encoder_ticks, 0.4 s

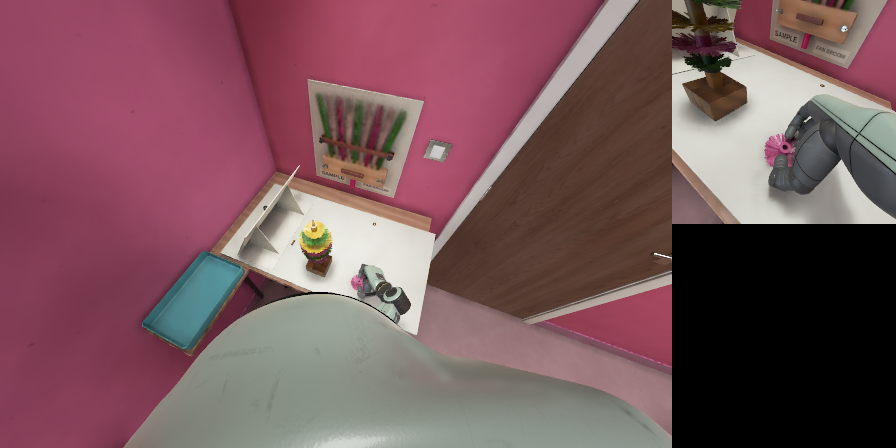R joints 56 -9 94 41 -68 -37, 409 -197 39, 14 38 -92, 94 -35 0, 18, tips 22 30 129, 23 83 131, 8 52 90, -14 48 80. Torso joints 803. Base. Head -14 55. Camera 100 -18 972, 56 -14 -82, -24 -97 0
2682,1948,3113,2513,1270,1622,18,22,30,129,23,83,131,8,52,90,-14,48,80,803,0,0,2048,1888,2675

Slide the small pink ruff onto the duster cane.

2675,1956,3097,2511,1284,1620,19,22,29,129,23,83,130,8,52,90,-14,48,80,803,0,0,2048,1887,2674
